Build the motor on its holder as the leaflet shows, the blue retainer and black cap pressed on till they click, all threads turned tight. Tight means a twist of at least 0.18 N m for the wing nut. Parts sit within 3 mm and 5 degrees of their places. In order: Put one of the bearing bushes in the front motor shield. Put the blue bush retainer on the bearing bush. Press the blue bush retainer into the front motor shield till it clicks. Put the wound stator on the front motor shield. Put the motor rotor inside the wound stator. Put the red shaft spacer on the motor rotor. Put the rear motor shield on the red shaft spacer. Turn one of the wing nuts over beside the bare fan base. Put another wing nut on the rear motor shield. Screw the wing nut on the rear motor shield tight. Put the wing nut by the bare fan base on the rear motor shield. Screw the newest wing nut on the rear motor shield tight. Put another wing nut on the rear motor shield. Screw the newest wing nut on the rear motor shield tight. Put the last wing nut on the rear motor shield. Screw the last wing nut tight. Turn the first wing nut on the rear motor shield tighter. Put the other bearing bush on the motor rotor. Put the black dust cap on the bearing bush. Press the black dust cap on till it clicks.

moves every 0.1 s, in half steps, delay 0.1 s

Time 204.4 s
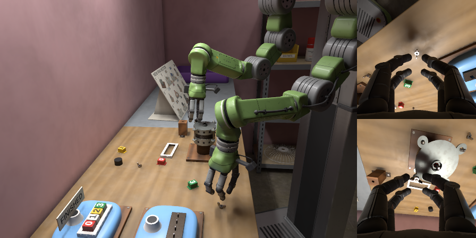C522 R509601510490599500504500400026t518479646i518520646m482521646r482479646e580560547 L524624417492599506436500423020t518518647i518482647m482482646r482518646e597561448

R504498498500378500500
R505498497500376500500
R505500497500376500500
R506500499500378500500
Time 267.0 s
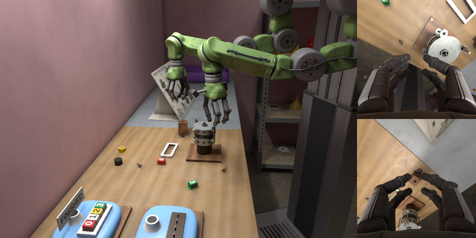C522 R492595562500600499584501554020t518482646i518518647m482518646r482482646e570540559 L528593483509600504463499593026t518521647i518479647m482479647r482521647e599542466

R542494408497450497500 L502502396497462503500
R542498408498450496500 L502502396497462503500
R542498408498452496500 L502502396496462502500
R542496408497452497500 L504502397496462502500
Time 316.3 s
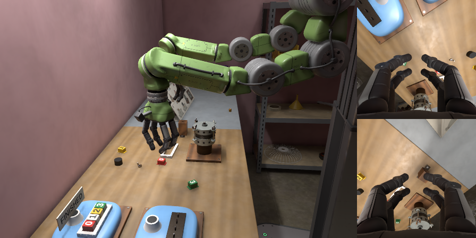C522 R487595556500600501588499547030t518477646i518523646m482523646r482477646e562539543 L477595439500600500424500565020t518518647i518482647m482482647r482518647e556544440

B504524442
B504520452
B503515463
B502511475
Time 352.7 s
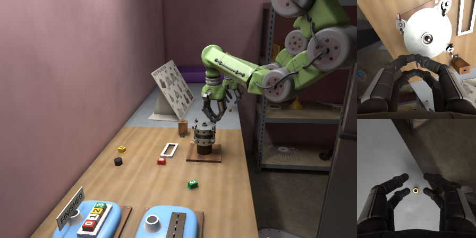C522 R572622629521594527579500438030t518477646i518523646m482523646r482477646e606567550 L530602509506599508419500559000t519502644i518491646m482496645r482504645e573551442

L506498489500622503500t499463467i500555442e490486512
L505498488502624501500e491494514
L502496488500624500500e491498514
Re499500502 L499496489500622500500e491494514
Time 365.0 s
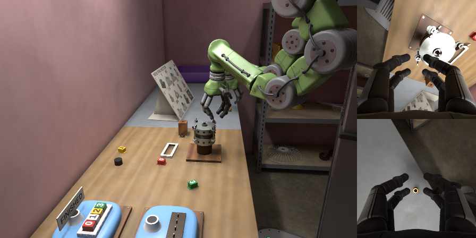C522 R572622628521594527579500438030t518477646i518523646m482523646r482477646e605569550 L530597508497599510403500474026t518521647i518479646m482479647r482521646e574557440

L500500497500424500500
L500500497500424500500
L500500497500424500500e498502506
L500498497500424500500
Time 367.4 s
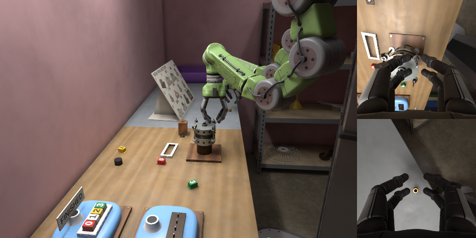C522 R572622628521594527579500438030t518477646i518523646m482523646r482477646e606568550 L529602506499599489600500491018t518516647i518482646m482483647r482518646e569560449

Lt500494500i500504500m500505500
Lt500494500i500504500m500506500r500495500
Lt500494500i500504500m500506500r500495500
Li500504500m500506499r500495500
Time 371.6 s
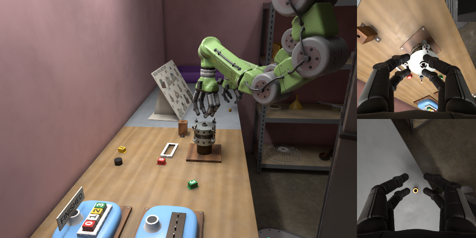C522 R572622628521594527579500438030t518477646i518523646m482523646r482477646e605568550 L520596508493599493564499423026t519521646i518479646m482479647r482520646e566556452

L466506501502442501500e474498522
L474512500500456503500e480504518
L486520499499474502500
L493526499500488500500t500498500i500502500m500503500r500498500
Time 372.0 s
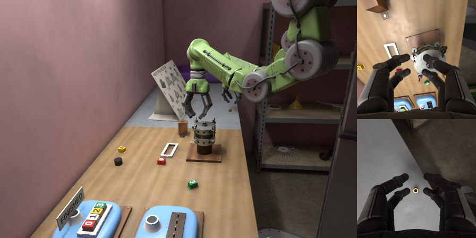C522 R572622628521594527579500438030t518477646i518523646m482523646r482477646e606569550 L512598509496599490591499459026t519521646i518479646m482479647r482520646e561555457

L498520496t500496500i500505500m500505500r500495500
L499508494502500501500t500496500
L501500493t500496500i500505500m500505500r500495500
Lt500496500i500505500m500505500r500495500
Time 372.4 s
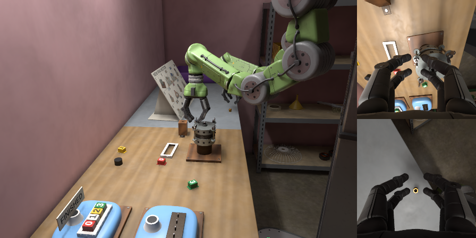C522 R572622628521594527579500438030t518477646i518523646m482523646r482477646e606569550 L510602509497599490595499468019t519517646i518482646m482483647r482517646e560557457

Lt500496500i500505500m500505500r500495500
Lt500496500i500505500m500505500r500495500
Lt500496500i500505500m500505500r500495500
Lt500496500i500505500m500505500r500495500
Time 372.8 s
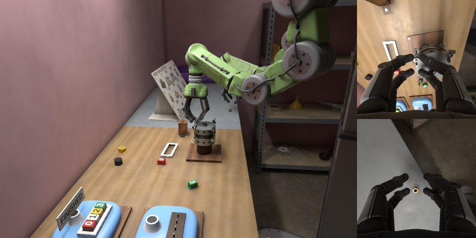C522 R572622628521594527579500438030t518477646i518523646m482523646r482477646e606569550 L510602508497599490595500467009t519513646i518488647m482488647r482511647e560558457

Lt500496500i500505500m500505500r500495500
L500498497500508500500t500496500i500501500m500505500r500495500
L498498499500546500500t500496501
L497498500501590498500t500493497i500514494m500513494r500487494
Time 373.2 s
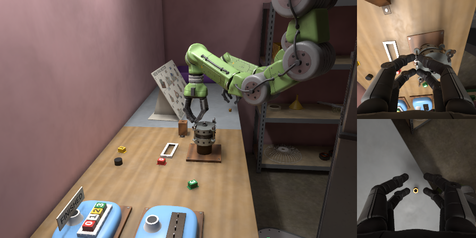C522 R572622628521594527579500438030t518477646i518523646m482523646r482477646e605569550 L510602508496599490594500466001t519508646i518491647m482493647r482507647e560557457

L496498502501614498500t500476484i500539474m500537473r500464473
L497500503500618500500t500464469i500554449m500550449r500450449
L499498504502618501500t499462465i500554441m500552441r500448441
Re500498500 L499498504502618501500t499462465i500554441e510488485
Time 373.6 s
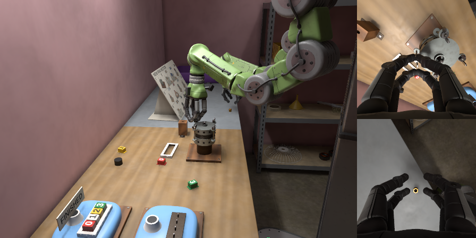C522 R572622628521594527579500438030t518477646i518523646m482523646r482477646e606569550 L509602509491599495547499412000t519504645i518492646m482495646r482504646e562557454

L501496506500618500500t499462467r500449443
L503496505500618500500t499463467
L503496505500618500500
L505496504500618500500
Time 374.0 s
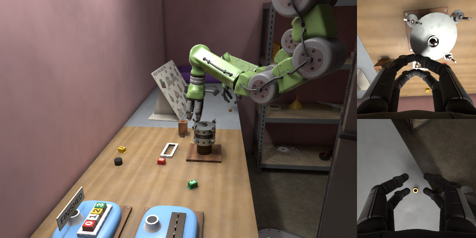C522 R572622628521594527579500438030t518477646i518523646m482523646r482477646e606569550 L509603511490599503465500406000t519503644i518492646m482496645r482504645e564555451

L506496502500618500500
L507496501500618500500
L508496499500618500500
L508496499500610500500
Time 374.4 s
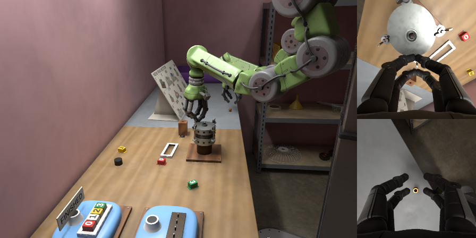C522 R572622628521594527579500438030t518477646i518523646m482523646r482477646e606569550 L510603512495599509411500455000t519503644i518492646m482496645r482504645e564553450

L507496498500572500500
L503496497
hold
hold
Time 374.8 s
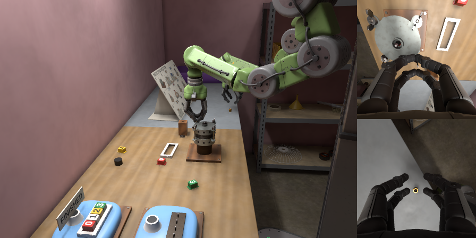C522 R572622628521594527579500438030t518477646i518523646m482523646r482477646e606569550 L511603512502599510401501516000t519503644i518492646m482496645r482504645e563550451

Re500500500 L503496497499546502500e496482505
L507496495499594502500
L505496494500616500500t499464468i500555440m500552443
L504496493502616501500
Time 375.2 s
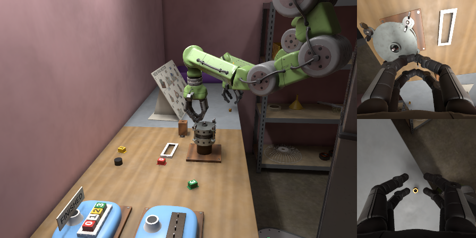C522 R572622628521594527579500438030t518477646i518523646m482523646r482477646e606569550 L512603512505599509411500546000t519503644i518492646m482496645r482504645e563548451

L502496491502616501500
L502496491502610501500e489484514
L499496494500572500500e491494511
L497496497499530502500
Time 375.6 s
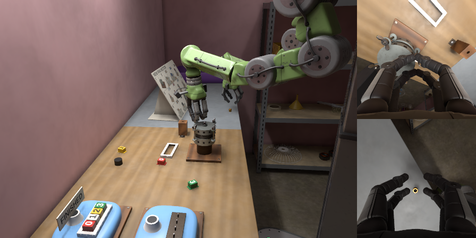C522 R572622628521594527579500438030t518477646i518523646m482523646r482477646e605569550 L513602511510599504463500593000t521503644i518491646m482496645r482504645e561544453

L496496502499508502500
Lt496464469i501555439
hold
Lt497471479i501549458m500545461r500456461
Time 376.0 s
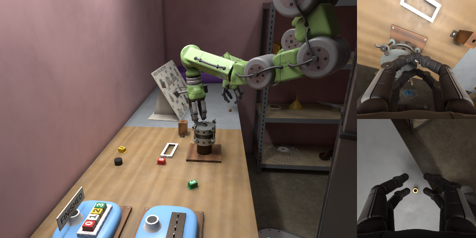C522 R572622628521594527579500438030t518477646i518523646m482523646r482477646e605569550 L514602510510599502483500599000t521503644i518491647m482496645r482504645e561544454

Lt499489494i500521490m500519490r500481490
R498502499 L494494501t500501500i500500501m500500501r500500501
R494512495 L494476501t500501500i500499500m500499500r500501500
R488522490 L489460494502500501500t500500499i500501499m500501499r500499499
R486534489e497498497 L470464470500492503500t500501500i500503498m500501499r500499499e494502495
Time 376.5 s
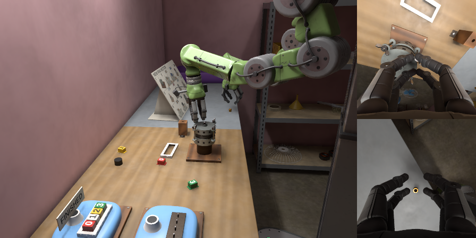C522 R572623628521594527579500438030t518477646i518523646m482523646r482477646e605569550 L513601510510599501484500599001t521504644i518487649m482493647r482506647e560543454

R490540490 L450480441497484503500t499505501i500498499m500496499r500504499e490508487
R498536493e498502499 L435492421499480504500t498513502i500492500m500490500r500510500e487506484
R501528496e500498500 L429496416499478504500t498518502i500487500m500485500r500516500
R501514498 L426498414498476506500t498520502i500483500m500481501r500519501
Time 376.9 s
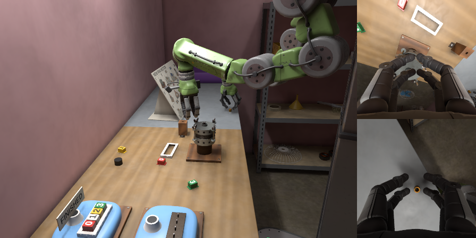C522 R570631627522594527579499438030t518477646i518523646m482523646r482477646e605569550 L503596501508600502475500597007t521509645i518487647m482490646r482510646e559543451

L425500415496476505500t499515501i500486500m500484501r500516501
R501500498 L425500415496478505500m500490500
L425498415498478506500r500505500
L425498415498476506500
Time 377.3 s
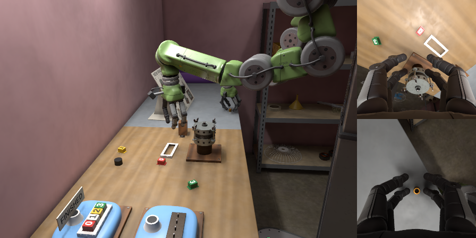C522 R570633627521594527579500438030t518477646i518523646m482523646r482477646e605568550 L488595483505600502459500591043t519530647i518471647m482471647r482529647e554543449

L426498416496476505500m500499500
L430498422496478505500
L438498431496482505500
R501498498 L453498446496486505500
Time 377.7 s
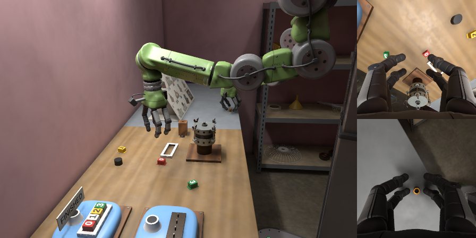C522 R570633627521594527579500438030t518477646i518523646m482523646r482477646e605569550 L472595466502600501445500583046t519531647i518469647m482469647r482531647e545542446

L469498465497490503500
L485498480
hold
hold
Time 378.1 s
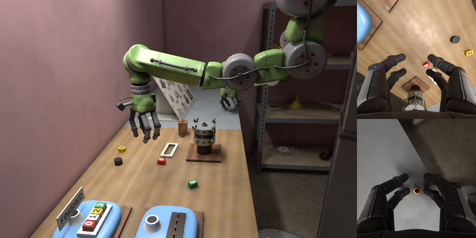C522 R569633627521594527579500438030t518477646i518523646m482523646r482477646e605569550 L464595457500600500438500579046t519531647i518469647m482469647r482531647e540541444

hold
hold
hold
L502500501
R500498500
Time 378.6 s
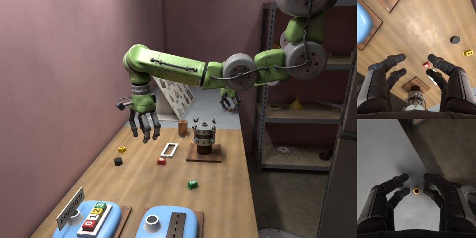C522 R570633627521594527579500438030t518477646i518523646m482523646r482477646e605569550 L464595457500600500439500579046t519531647i518469647m482469647r482531647e540541444

hold
L503498500
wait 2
Rt500504500i500496500m500496500r500505500
R501500498
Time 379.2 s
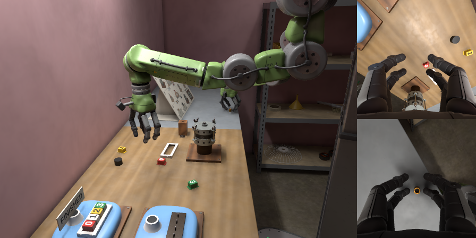C522 R569633627521594527579500438030t518477646i518523646m482523646r482477646e604568550 L464595458500600500439500579046t519531647i518469647m482469647r482531647e540541444

Rt500504500i500496500
Rt500504500i500496500m500496500r500505500
Rt500504500i500496500m500496500r500505500
R501498498t500504500i500496500r500505500
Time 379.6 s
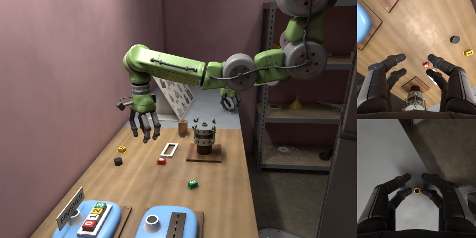C522 R569633627521594527579500438020t518482646i518518646m482518646r482483647e604568550 L464595458500600500439500579046t519531647i518469647m482469647r482531647e540541444

Rt500504500i500496500m500496500r500505500
Rt500504500i500496500m500496500r500505500
Rt500504500i500496500m500501500r500501500
Rt500504500i500496500m500501500
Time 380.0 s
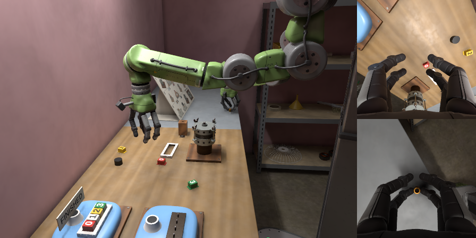C522 R569633627521594527579500438010t518487646i518513646m482515647r482487647e604568550 L464595458500600500439500579046t519531647i518469647m482469647r482531647e540541444

Rt500504500i500496500r500500499
Rt500504500i500496500
Rt500504500i500496500
Rt500504500i500496500
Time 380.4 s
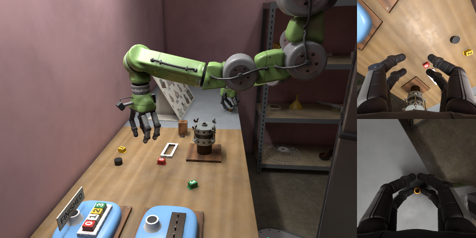C522 R569633627521594527579500438001t518492646i518509646m482517647r482486646e604568550 L464595458500600500439500579046t519531647i518469647m482469647r482531647e540541444

R500496497t501500500i500499500m500498500r500501500
R495480491502502501500t500503498i500495497m500493498r500506498
R485464477502506501500t500507496i500489494m500487495r500512495
R465462451500512500500t500510495i500485492m500484493r500516493
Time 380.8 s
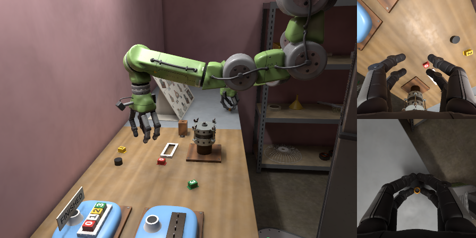C522 R568631625521594527578501437000t518494646i518507646m482515646r482487646e605569549 L464595458500600500439500579046t519531647i518469647m482469647r482531647e540541444

R443466427500520500500t500503499i500495498m500494498r500507498
R432468413500524500500t500501499i500498499m500497499r500504499
R430466406499526502500t500500499
R432468403497526500500t500501499i500498499
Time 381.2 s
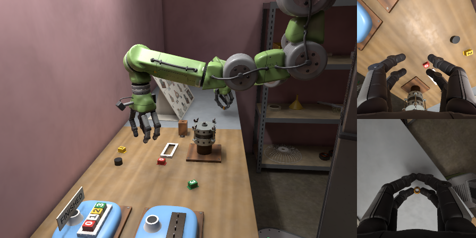C522 R557624610525594525569501427000t518494646i518507646m482515646r482487646e601569545 L464595458500600500439500579046t519531647i518469647m482469647r482531647e540541444

R435466400498526499500
R439466398498526499500
R443466396499526502500
R450466394497526500500
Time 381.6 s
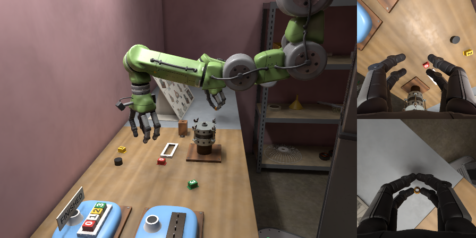C522 R544617589529594520554501416000t518493646i518506645m482515646r482487646e594567541 L464595458500600500439500579046t519531647i518469647m482469647r482531647e540541444

R454466392497528500500t500502499i500497499
R457466395498526499500
R460468397500524500500
R465464391499526502500
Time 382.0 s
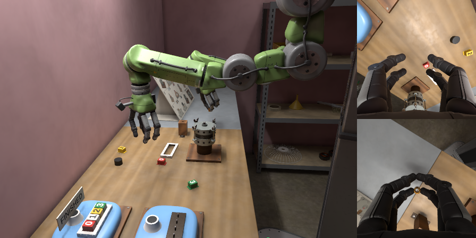C522 R534611568532594514538501408000t518493646i518506645m482515646r482487646e588563536 L464596458500600500439500579046t519531647i518469647m482469647r482531647e540541444

R468464388499528502500
R470466388497526500500
R473466388497526500500
R477466386498526499500
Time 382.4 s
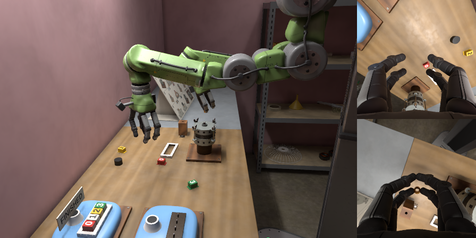C522 R527603544533594508520501402000t518493646i518506645m482515646r482487646e583550530 L464595458500600500439500579046t519531647i518469647m482469647r482531647e540541444

R483466385498526499500
R489466385497526500500
R493466383499526502500
R496466388499526502500
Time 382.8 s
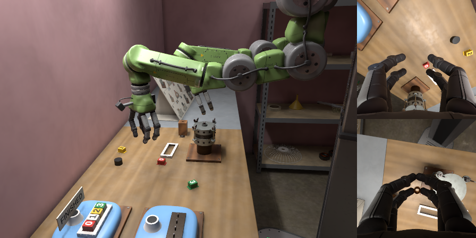C522 R523597520534594502502501400000t518493646i518506645m482515646r482487646e579540523 L464596458500600500439500579046t519531647i518469647m482469647r482531647e540541444

R497470397497524500500
R498490423497518500500e488476477 Le497502500
R500510456e491492485
R500516482499504502500e495504493
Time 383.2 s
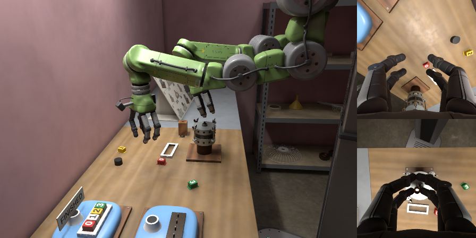C522 R522593501534594497487501401000t518493646i518506645m482515646r482487646e578535516 L464595457500600500439500579046t519531647i518469647m482469647r482531647e540541444

hold
hold
hold
hold
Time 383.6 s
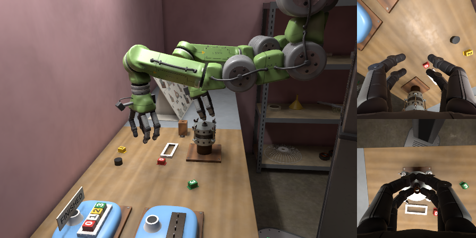C522 R522595499534594496486501401000t518493646i518506645m482515646r482487646e577535515 L464596458500600500439500579046t519531647i518469647m482469647r482531647e540542444

hold
hold
R503498503
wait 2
R504498501
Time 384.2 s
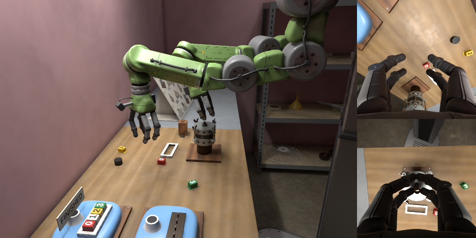C522 R522595499534594496486501401000t518493646i518506645m482515646r482487646e577535515 L464596458500600500439500579046t519531647i518469647m482469647r482531647e540542444

hold
R503502500 Le497512500
R503508500
R504514501498500499500
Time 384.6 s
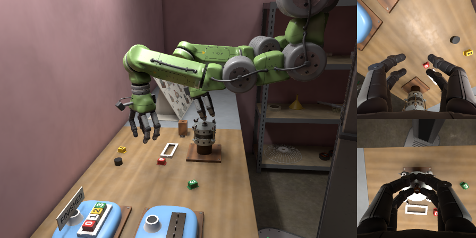C522 R522595499534594496486501401000t518493646i518506645m482515646r482487646e578536515 L464596458500600500439500579046t519531647i518469647m482469647r482531647e540543444

R502514501e496506502
R502516501e496504502
R504518501e499504502
R504514501e499504502
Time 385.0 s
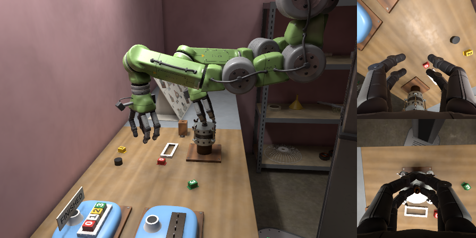C522 R522599500534594495486500401000t518493646i518506645m482515646r482487646e577538515 L464595458500600500439500579046t519531647i518469647m482469647r482531647e540544444

Re499502502
R503502500
hold
hold
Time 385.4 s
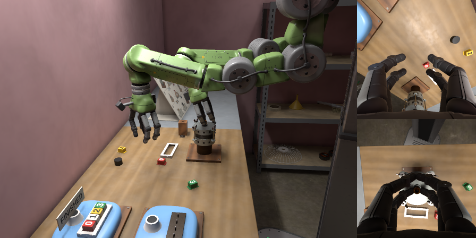C522 R522600500534594495486500401000t518493646i518506645m482515646r482487646e577538515 L464595458500600500439500579046t519531647i518469647m482469647r482531647e540544445

hold
hold
hold
hold
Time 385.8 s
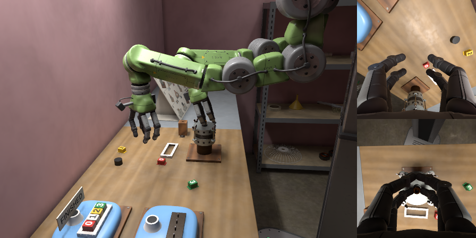C522 R522600500534594495486500401000t518493646i518506645m482515646r482487646e577538515 L464595458500600500439500579046t519531647i518469647m482469647r482531647e540544444

hold
hold
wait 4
R503498500r500504498
Rt500499500i500501500m500499499r500502499
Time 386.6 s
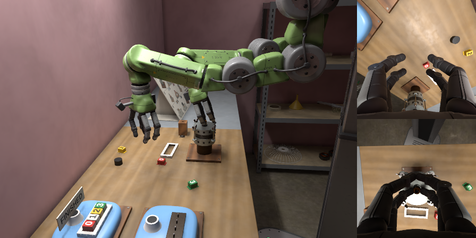C522 R522600500534594495486500401000t518493646i518506645m482515646r482487646e577538515 L464595458500600500439500579046t519531647i518469647m482469647r482531647e540544444

Rt500492501i500508501m500502500r500497500
Rt500488501i500512501m500505501r500494500
Ri500511501r500494500
R503498503
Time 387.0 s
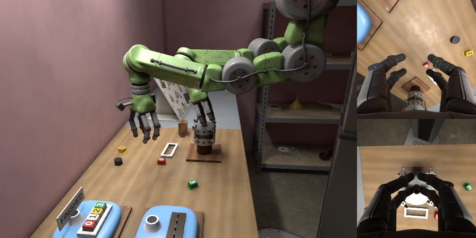C522 R522600499534594495486500401010t518486646i518512646m482516646r482484646e577538515 L464595458500600500439500579046t519531647i518469647m482469647r482531647e540544444

hold
hold
Ri500501500
R503498500
R503494500 L500498503
